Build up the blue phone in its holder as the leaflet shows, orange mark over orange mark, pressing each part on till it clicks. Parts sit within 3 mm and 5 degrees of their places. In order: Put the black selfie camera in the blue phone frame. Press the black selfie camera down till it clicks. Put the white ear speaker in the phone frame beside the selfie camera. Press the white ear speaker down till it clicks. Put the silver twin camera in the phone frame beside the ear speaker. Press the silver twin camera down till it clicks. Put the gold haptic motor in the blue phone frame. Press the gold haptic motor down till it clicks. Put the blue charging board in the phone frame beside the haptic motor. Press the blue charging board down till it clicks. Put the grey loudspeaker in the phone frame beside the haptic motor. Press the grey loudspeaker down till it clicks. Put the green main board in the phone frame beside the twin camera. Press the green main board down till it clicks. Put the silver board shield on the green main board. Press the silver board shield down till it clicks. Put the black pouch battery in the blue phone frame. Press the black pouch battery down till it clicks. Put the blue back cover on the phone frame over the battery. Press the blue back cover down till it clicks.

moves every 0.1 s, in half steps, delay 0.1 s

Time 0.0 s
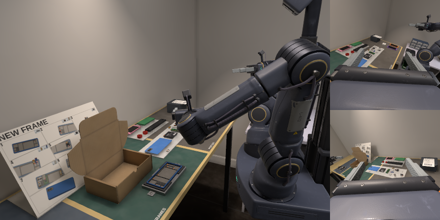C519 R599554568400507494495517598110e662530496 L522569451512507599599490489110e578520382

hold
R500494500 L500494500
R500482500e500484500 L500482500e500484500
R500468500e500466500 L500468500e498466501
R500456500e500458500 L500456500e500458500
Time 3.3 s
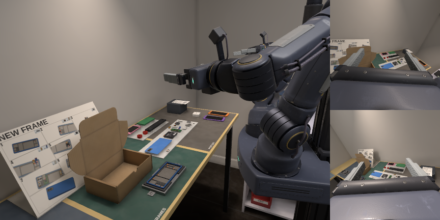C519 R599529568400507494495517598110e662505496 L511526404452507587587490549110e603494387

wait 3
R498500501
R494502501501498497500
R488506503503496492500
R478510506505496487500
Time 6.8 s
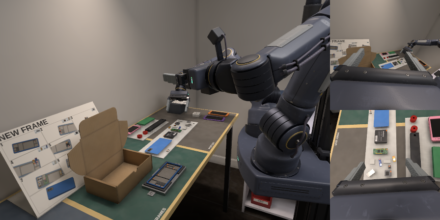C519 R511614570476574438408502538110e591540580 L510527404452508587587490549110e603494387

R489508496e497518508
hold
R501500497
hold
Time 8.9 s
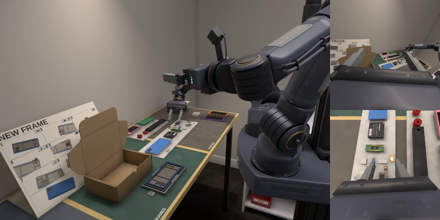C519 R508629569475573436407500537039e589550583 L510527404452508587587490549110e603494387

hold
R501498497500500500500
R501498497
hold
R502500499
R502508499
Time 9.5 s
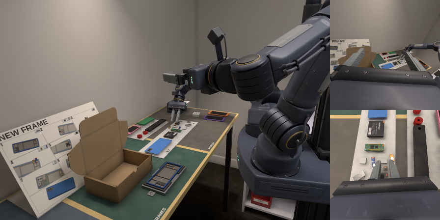C519 R508629569475573436407500537021e588550583 L510527404452508587587490549110e603494387

R502516499
R502518499
R502516499
R502512499
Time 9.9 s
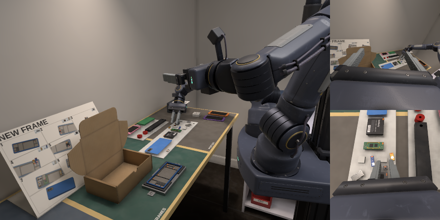C519 R508633569475573436407500537021e588552584 L510527404452508587587490549110e603494387

R502508499
R502504499
hold
hold
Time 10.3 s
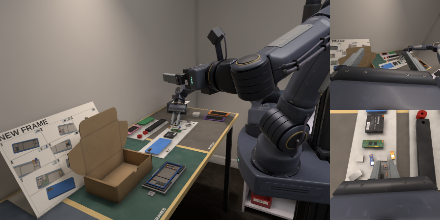C519 R508635569475573436407500537021e588553584 L510527404452508587587490549110e603494387

R502498499500500500488
hold
hold
hold
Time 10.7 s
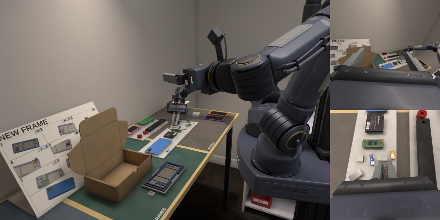C519 R508635569475573436407500537011e587553584 L510527404452508587587490549110e603494387

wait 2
R501488497
R501476493
R498462479500506500500e516472497
R496452460500514500500
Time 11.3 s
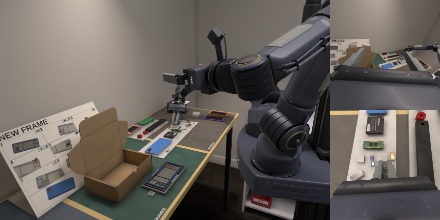C519 R508632568474573437407500538011e589550583 L510527404452508587587490549110e603494387

R493446432500524500500
R488446403500532500500
R487456391500536500500
R485466387500536500500
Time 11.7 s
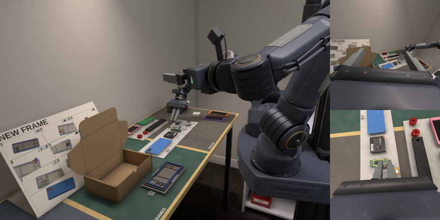C519 R506621551462573443417500555011e594534578 L511527404452507587587490549110e603494387

R486474384500538500500
R486478384500538500500
R486482384500538500500
R486484384500540500500
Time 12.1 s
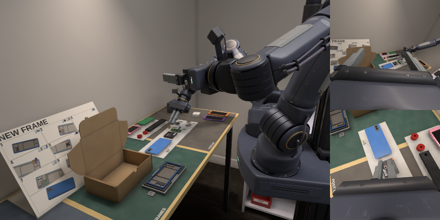C519 R502615523447573458438501579011e589520566 L510527404452507587587490549110e603494387

R487488395501536502500
R487490401501534502500
R487492401500534500500
R487492395500534500500e440470382
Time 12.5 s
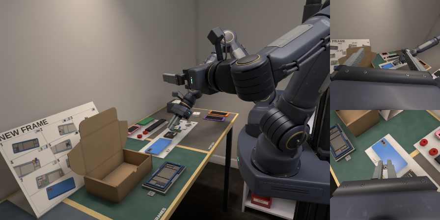C519 R499613500437573474462501593011e576509544 L510527404452508587587490549110e603494387

R487494391501536502500e446482380
R486498389503538501500e449492369
R485500383500538500500e455500362
R488502384500538500500e461510370
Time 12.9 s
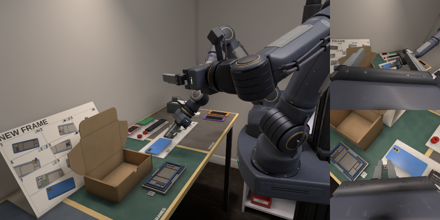C519 R495613479432573490486500599011e565508517 L510527404452507587587490549110e603494387

R489502385500538500500e465522374
R489506385500538500500e469534382
R487510386500538500500
R488512390500538500500
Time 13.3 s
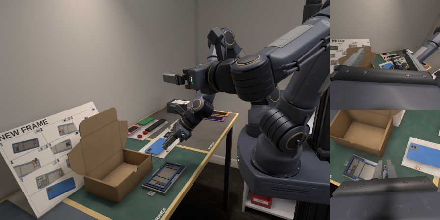C519 R491615451433573513518500598011e557515490 L510527404452507587587490549110e603494387

R488516390500538500500
R488524390498536501500
R489528405498530501500
R493528435499522503500
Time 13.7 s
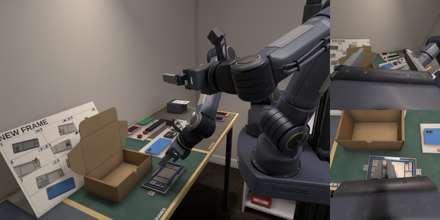C519 R489620427439574530544499590011e554532467 L510527403452507587587490549110e603494387

R494522465499514503500
R497516486
R501508497
hold
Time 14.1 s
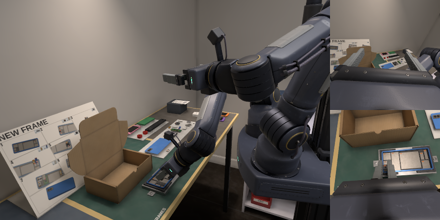C519 R488624423441573534550500587011e553539462 L510527404452507587587490549110e603494387

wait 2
R501498502
hold
R500498504
hold
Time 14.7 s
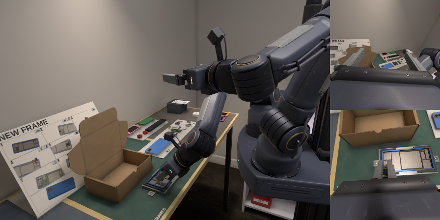C519 R488624423440573533549500587011e553539462 L510527404452507587587490549110e603494387

hold
hold
R504514500501500502500
R506528499502500504500
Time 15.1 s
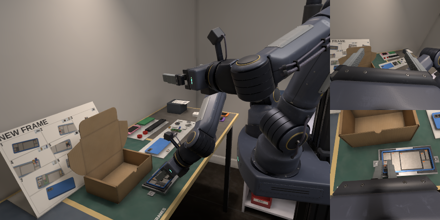C519 R488626423440573534549500587011e553540461 L510527404452507587587490549110e603494387

R506526499502500504500
R504516500
R503508501
R503504501
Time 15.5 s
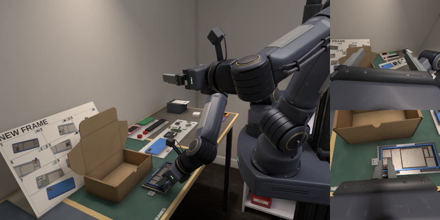C519 R488630423439572534549500587011e553542459 L510527404452507587587490549110e603494387

hold
R503498501500500500505
hold
hold
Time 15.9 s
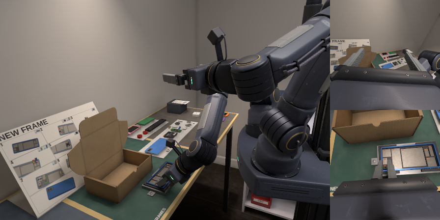C519 R488630423439572534549500587015e553542459 L510527404452507587587490549110e603494387

hold
hold
R503496501
R503492501
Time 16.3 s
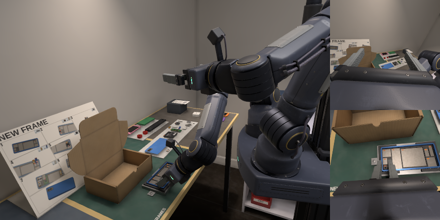C519 R488630423439572534549500587016e553542459 L510527404452507587587490549110e603494387

hold
hold
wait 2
R507498505500500500491
R511498508500500500484
